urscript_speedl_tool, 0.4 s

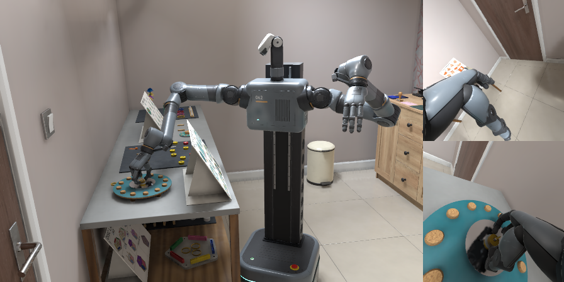R -360 699 1631, -1 100 2, -66 0 -75, 19, tips 16 22 107, 26 70 109, 6 45 65, -13 42 57. L 482 386 1339, 0 100 0, 40 0 92, 96, tips 17 13 122, 29 -106 123, 6 -107 125, -18 -107 121. Base. Camera 736, -2 30 95, 100 5 0

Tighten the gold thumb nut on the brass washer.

speedl(in_tool([-0.002, 0.005, 0.000, -0.01, -0.01, -1.06]), a=5) # right
rq_move(206) # right
set_thumb([0.003, -0.001, 0.000]) # right
set_index([0.000, 0.000, 0.000]) # right
set_middle([0.000, -0.001, 0.016]) # right
set_ring([0.000, -0.002, 0.014]) # right
speedl(in_tool([0.000, 0.000, 0.000, 0.00, 0.00, 0.00]), a=5) # left
rq_move(0) # left
set_thumb([0.000, 0.000, 0.000]) # left
set_index([0.000, 0.000, 0.000]) # left
set_middle([0.000, 0.000, 0.000]) # left
set_ring([0.000, 0.000, 0.000]) # left
set_base([0.000, 0.000, 0.000])
